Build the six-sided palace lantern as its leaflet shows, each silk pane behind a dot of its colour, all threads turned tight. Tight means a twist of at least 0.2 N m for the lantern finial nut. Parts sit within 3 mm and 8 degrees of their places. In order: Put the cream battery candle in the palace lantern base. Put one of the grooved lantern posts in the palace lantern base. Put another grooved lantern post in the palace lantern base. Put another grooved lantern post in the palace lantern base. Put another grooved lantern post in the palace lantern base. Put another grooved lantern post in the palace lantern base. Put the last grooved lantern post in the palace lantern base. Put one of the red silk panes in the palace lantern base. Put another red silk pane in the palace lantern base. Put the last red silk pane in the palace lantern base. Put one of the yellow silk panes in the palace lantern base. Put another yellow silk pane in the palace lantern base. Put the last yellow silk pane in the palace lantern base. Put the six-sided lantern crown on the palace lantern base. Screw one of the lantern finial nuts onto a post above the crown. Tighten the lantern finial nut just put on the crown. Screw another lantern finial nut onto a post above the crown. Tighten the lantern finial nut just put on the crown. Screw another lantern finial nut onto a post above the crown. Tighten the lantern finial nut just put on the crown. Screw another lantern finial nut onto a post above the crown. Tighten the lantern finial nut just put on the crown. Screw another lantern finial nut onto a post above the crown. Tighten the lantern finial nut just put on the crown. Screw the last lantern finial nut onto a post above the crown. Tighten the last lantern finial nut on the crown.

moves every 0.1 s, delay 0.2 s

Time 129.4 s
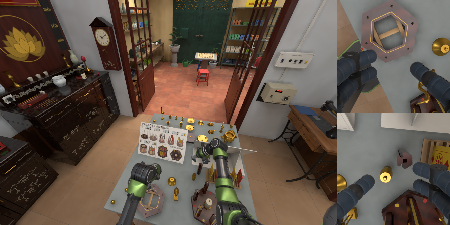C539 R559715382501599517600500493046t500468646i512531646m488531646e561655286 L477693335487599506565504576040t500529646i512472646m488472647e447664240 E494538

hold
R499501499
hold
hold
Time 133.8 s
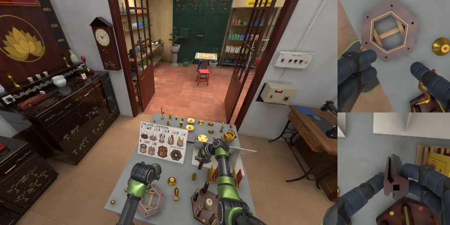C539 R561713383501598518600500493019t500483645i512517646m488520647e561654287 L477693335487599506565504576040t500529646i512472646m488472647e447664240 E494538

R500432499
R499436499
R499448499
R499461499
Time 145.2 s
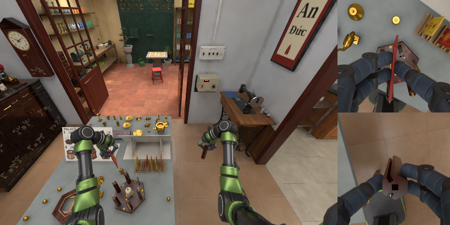C538 R561677382501598517600500493019t500482645i512516646m488519646e563651293 L413670367493599512589501546000t500507645i512492646m488492647e429651276 E494538

B501447585
B501446586
B501445587
B501446587
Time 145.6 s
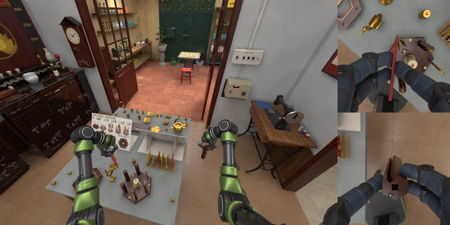C538 R561678383501599517600500493019t500482645i512516646m488519646e563651292 L413670367493599512589501546000t500507645i512492646m488492647e428651278 E494538

B501446587
B501447586
B500447584
B500448582
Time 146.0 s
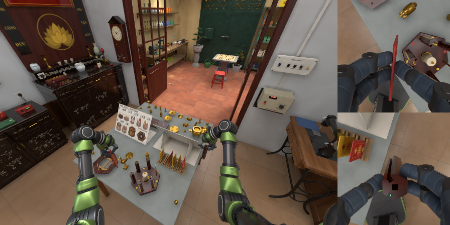C538 R561678383501599517600500493019t500482645i512516646m488519646e563651294 L413670367493599512589501546000t500507645i512492646m488492647e429651276 E494538

B501450580
Rt500507498m500492498 L500499498 B501452578
B500454574
B500456570
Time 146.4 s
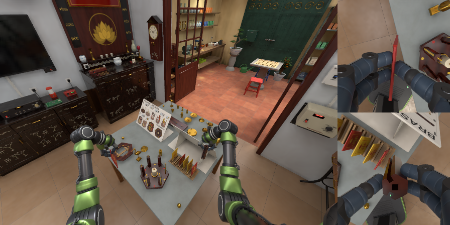C538 R561678383501598517600500493019t500482645i512516646m488519646e563651292 L413670367493599512589501546000t500507645i512492646m488492647e427651278 E494538

B500458566
B500461562
B499465558
B499468552
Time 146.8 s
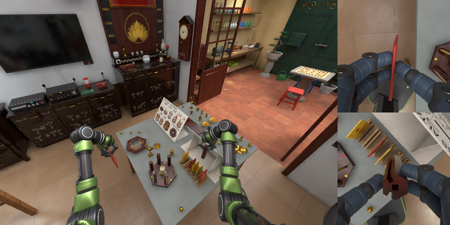C539 R561678382501599517600500493019t500482645i512516646m488519646e563651293 L413670367493599512589501546000t500507645i512492646m488492647e428651276 E494538

B499471546
B500474541
B500478535
B500482529
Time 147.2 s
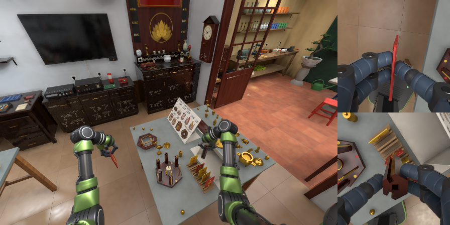C539 R561678382501599517600500493019t500482645i512516646m488519646e562651291 L413670367493599512589501546000t500507645i512492646m488492647e427651278 E494538

B499486522
B499490516
B500494510
hold
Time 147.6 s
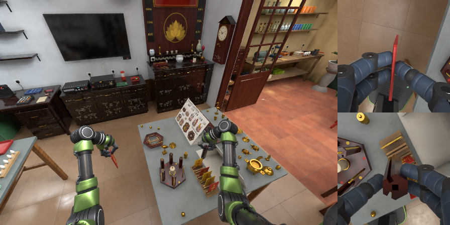C539 R561678382501599517600500493019t500482645i512516646m488519646e562651291 L413670366493599512589501546000t500507645i512492646m488492647e427651277 E494538

hold
hold
hold
hold
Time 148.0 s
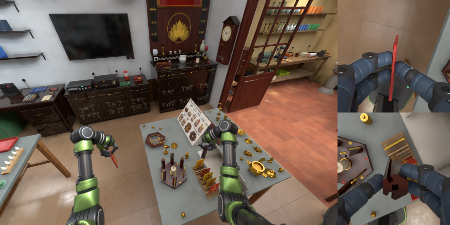C539 R561678382501599517600500493019t500482645i512516646m488519646e563651291 L413670367493599512589501546000t500507645i512492646m488492647e428651277 E494538

hold
R491499495500503500500
R479499492499506499500
R464498487498509499500
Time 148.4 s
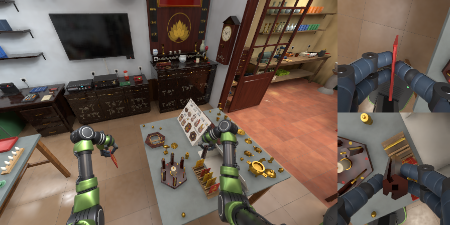C539 R561678382501598517600500493019t500482645i512516646m488519646e563652291 L413670366493599512589501546000t500507645i512492646m488492647e428651277 E494538

R452498483497512498500
R444499479497515499500
R441501478498516499500 Lt500487494i500514493
R446509479498515499500
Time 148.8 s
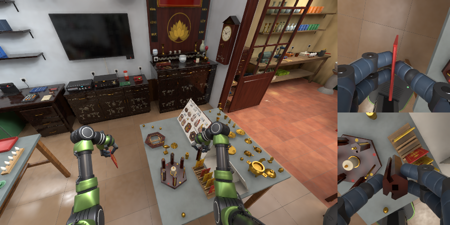C539 R548677378505599514598498482019t500482645i512516646m488519646e558654287 L413670366493599512589501546000t500507645i512492646m488492647e428651277 E494538

R455517482498512500500
R471522488499508500500
R486521494
R496515497
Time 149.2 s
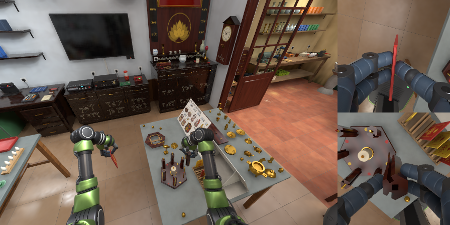C539 R531681372508599510594496465019t500482645i512516646m488519646e551657280 L413670367493599512589501546000t500508645i512492646m488492647e428651278 E494538

hold
hold
hold
hold
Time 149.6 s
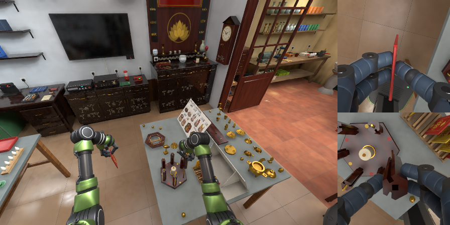C539 R528686371508599510593496463019t500482645i512516646m488519646e550658277 L413670367493599512589501546000t500508645i512492646m488492647e428651278 E494538

hold
hold
R501499499
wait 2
R502500499501499501500
R502501499502498502500
R502502498
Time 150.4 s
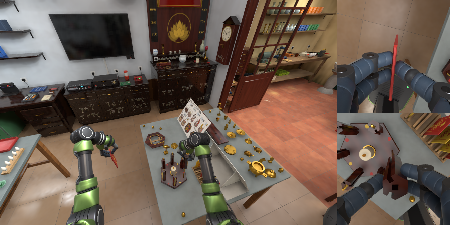C539 R528686371508599510593496463019t500482645i512516646m488519646e550658277 L413670367493599512589501546000t500508645i512492646m488492647e428651278 E494538

R501501498
hold
hold
hold
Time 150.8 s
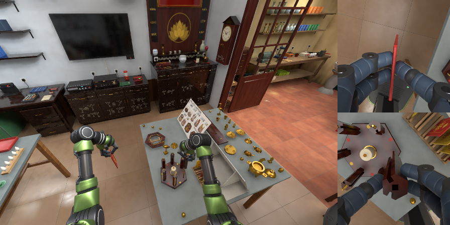C539 R529687371506599512594499465019t500482645i512516646m488519646e551659276 L413670367493599512589501546000t500508645i512492646m488492647e428651278 E494538

R499501499
R499503499501500501500
R499505499
R500506499
R501506499
R501506499
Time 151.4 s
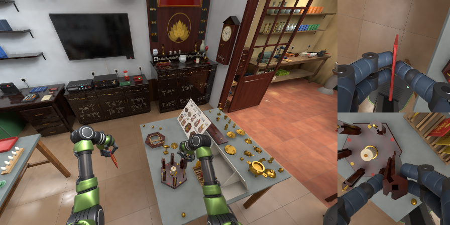C539 R528688371505599513594500465019t500482645i512516646m488519646e551659275 L413670367493599512589501546000t500508645i512492646m488492647e428651278 E494538

R501506499
R500506499
R500506499
R500505499
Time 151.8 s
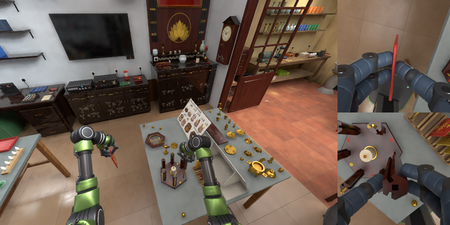C539 R528691371505599513594500465019t500482645i512516646m488519646e551659275 L413670367493599512589501546000t500508645i512492646m488492647e428651278 E494538

R501505499
R501505499
R501506499
R500506499
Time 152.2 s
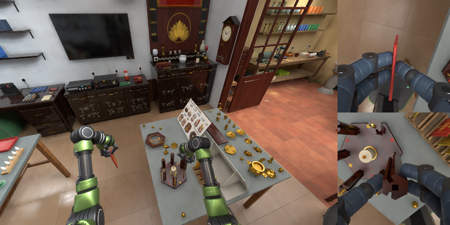C539 R528693371505599513594500465019t500482645i512516646m488519646e551659274 L413670367493599512589501546000t500508645i512492646m488492647e428651278 E494538

R500506499
R500505499
R500504498
hold
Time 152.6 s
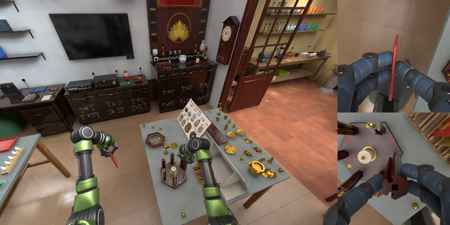C539 R528695371505599513594500465019t500482645i512516646m488519646e551660274 L413670367493599512589501546000t500508645i512492646m488492647e428651278 E494538

hold
R501499499
hold
R501500499
R500509499
R500519499
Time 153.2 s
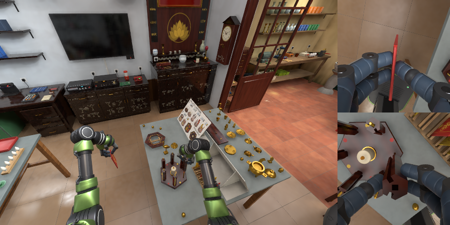C539 R528696371505599513594500465019t500482645i512516646m488519646e551660273 L413670367493599512589501546000t500508645i512492646m488492647e428651278 E494538

R500527499
R500531499
R500532499
R500533499
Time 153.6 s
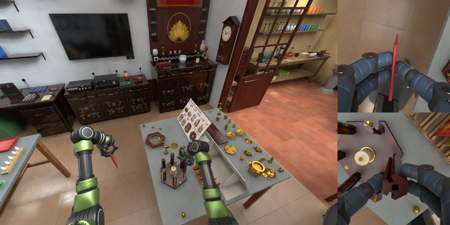C539 R528703371505599513594499465019t500482645i512516646m488519646e551660272 L413670367493599512589501546000t500508645i512492646m488492647e428651278 E494538

R501533499t500508498m500491497
R501533498i500497499 Lm500516492
R500532498
R500529498t500508497i500496499
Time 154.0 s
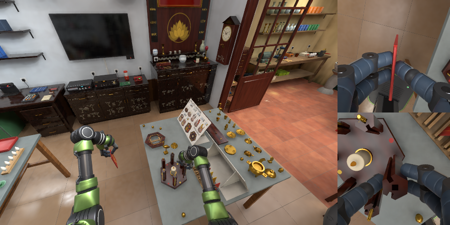C539 R528715371505599513594499465019t500482645i512516646m488519646e551660272 L413670367493599512589501546000t500508645i512492646m488492647e428651278 E494538

R500523499
R500516499t500509496i500495498m500490496
R500508499t500507498i500496499m500491497
hold
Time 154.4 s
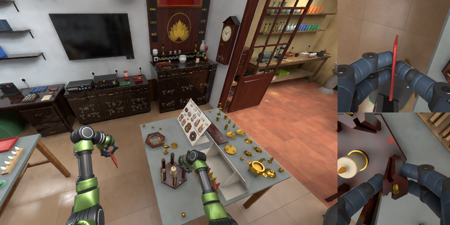C539 R528724371505599513594499465019t500482645i512517646m488520646e551660272 L413670367493599512589501546000t500508645i512492646m488493647e428651278 E494538

Ri500497499
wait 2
Rt500504499i500498500m500495499
Rt500499500i500499500m500499500
Rt500498500i500501500m500501500
Rt500497500i500503500m500503500
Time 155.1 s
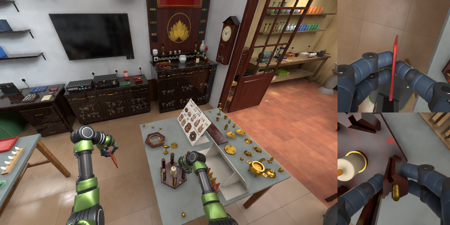C539 R528726371505599513594500465021t500481646i512517646m488521646e551660272 L413670367493599512589501546000t500508645i512492646m488493647e428651278 E494538

Rt500496500i500504500m500504500
Rt500492500i500509500m500508500
Rt500492500i500509500m500506500
Rm500503500
R501499499i500503500
hold
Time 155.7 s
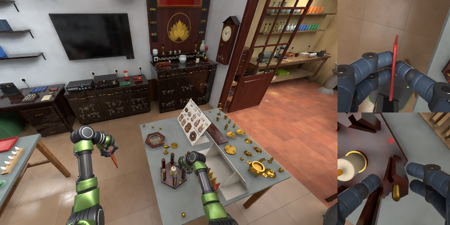C539 R528726371505599513594500465038t500472646i512526646m488528646e551660272 L413670367493599512589501546000t500508645i512492646m488493647e428651278 E494538

hold
R500498499
R500492499
R500484499
R501472499
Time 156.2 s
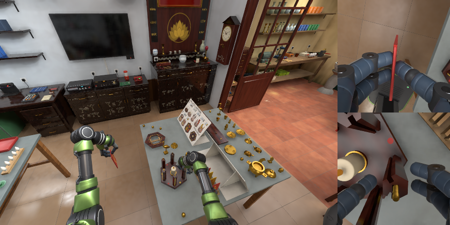C539 R528726371505599513594500465040t500471646i512528646m488528646e551660272 L413670367493599512589501546000t500508645i512492646m488493647e428651278 E494538

R501460499
R509455496500504500500
R522456489499511500500
R539468481499520501500
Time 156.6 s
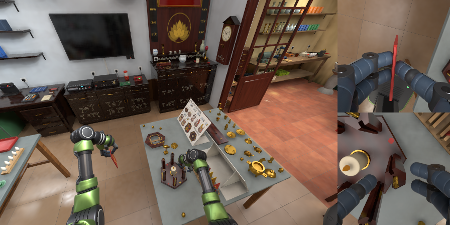C539 R528718371505599513594500465040t500471646i512528646m488528646e551660271 L413670367493599512589501546000t500508645i512492646m488493647e428651278 E494538

R553483475499527501500
R561498471499531501500
R564506470499532500500
R565509469500532500500
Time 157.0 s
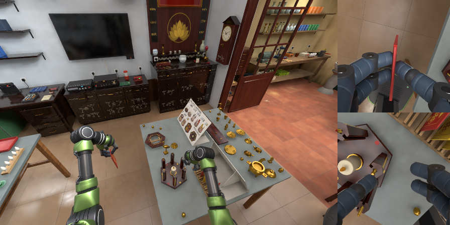C539 R539706366507599511585500447040t500471646i512528646m488528646e554662264 L413670367493599512589501546000t500508645i512492646m488493647e428651278 E494538

R564510470500532499500
R562511470500532498500
R558513472501530497500
R546516477501524498500
